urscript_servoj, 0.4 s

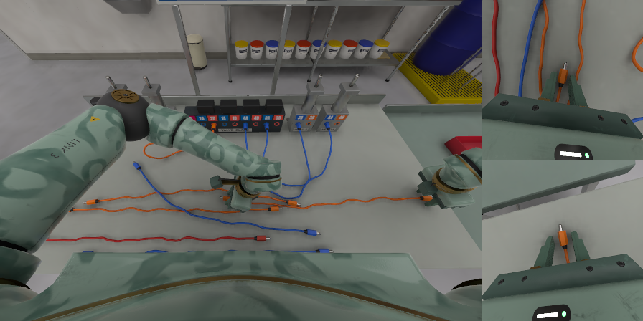R joints 104 93 -129 106 -148 80 -86, 317 -600 15, -1 -40 -92, -100 0 1, 34. L joints 87 0 -113 106 -142 117 -28, 313 37 17, 6 41 -91, 99 -15 -1, 23. Torso joints 319. Base. Head 0 58. Camera 142 0 520, 53 0 -85, 0 -100 0
servoj([1.8212, 1.6275, -2.2578, 1.8449, -2.5748, 1.3951, -1.5068]) # right
rq_move(177) # right
servoj([1.5098, -0.0016, -1.9719, 1.8454, -2.4765, 2.0460, -0.4869]) # left
rq_move(201) # left
set_torso([0.319])
set_base([0.000, 0.000, 0.0000])
set_head([0.0008, 1.0139])

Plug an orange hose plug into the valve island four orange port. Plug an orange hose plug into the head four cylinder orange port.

servoj([1.8194, 1.6292, -2.2572, 1.8478, -2.5768, 1.3925, -1.5022]) # right
rq_move(255) # right
servoj([1.5092, -0.0036, -1.9726, 1.8442, -2.4760, 2.0467, -0.4863]) # left
rq_move(254) # left
set_base([0.000, 0.000, -0.0002])
